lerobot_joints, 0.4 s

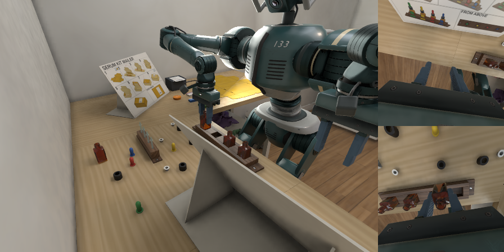R joints 102 28 -104 124 -86 77 -91, 332 -64 100, 1 1 -100, 7 -100 -1, 33. L joints 93 92 -74 132 103 -104 42, 292 362 193, 1 0 -100, 0 -100 0, 47. Torso joints 361. Base. Camera 708 501 454, -41 -77 -49, -87 49 -4
{"right_j1.pos": 102.4, "right_j2.pos": 28.4, "right_j3.pos": -104.0, "right_j4.pos": 123.6, "right_j5.pos": -85.9, "right_j6.pos": 76.9, "right_j7.pos": -90.8, "right_grip.pos": 30, "left_j1.pos": 92.9, "left_j2.pos": 91.5, "left_j3.pos": -73.7, "left_j4.pos": 131.5, "left_j5.pos": 102.6, "left_j6.pos": -104.1, "left_j7.pos": 41.8, "left_grip.pos": 43, "t1.pos": 361.5, "forward.pos": 0.0, "left.pos": 0.0, "turn_left.pos": 0.0}

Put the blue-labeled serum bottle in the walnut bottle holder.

{"right_j1.pos": 101.4, "right_j2.pos": 39.0, "right_j3.pos": -107.8, "right_j4.pos": 134.8, "right_j5.pos": -91.5, "right_j6.pos": 76.2, "right_j7.pos": -85.5, "right_grip.pos": 22, "left_j1.pos": 92.9, "left_j2.pos": 91.5, "left_j3.pos": -73.7, "left_j4.pos": 131.5, "left_j5.pos": 102.5, "left_j6.pos": -104.0, "left_j7.pos": 41.8, "left_grip.pos": 43, "t1.pos": 361.7, "forward.pos": 0.0, "left.pos": 0.0, "turn_left.pos": 0.0}
